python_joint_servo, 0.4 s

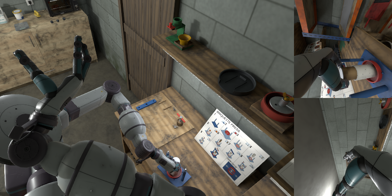R joints 124 31 -23 140 -128 83 6, 231 -14 1047, 1 80 60, 100 2 -5, 119, tips 21 -14 152, 30 130 154, 6 130 155. L joints 89 28 -100 116 14 -57 19, 646 -116 172, 72 14 -68, -20 98 -1, 27, tips 22 -25 153, 22 -89 154, 9 -56 79. Torso joints 540. Base. Camera 248 -516 1331, 31 61 -73, 89 -46 -1
right.servo_j([2.159, 0.540, -0.397, 2.449, -2.235, 1.443, 0.111])
right.gripper.move(0.119)
right.move_thumb(0.021, -0.014, 0.152)
right.move_index(0.030, 0.130, 0.154)
right.move_middle(0.006, 0.130, 0.155)
left.servo_j([1.555, 0.487, -1.749, 2.031, 0.244, -0.996, 0.336])
left.gripper.move(0.027)
left.move_thumb(0.022, -0.025, 0.153)
left.move_index(0.022, -0.089, 0.154)
left.move_middle(0.009, -0.056, 0.079)
torso.move(0.540)
base.move(0.000, 0.000, 0.000)

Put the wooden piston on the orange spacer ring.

left.servo_j([1.521, 0.485, -1.754, 2.014, 0.204, -0.984, 0.341])
left.gripper.move(0.012)
left.move_thumb(0.024, -0.048, 0.148)
left.move_index(0.025, -0.067, 0.149)
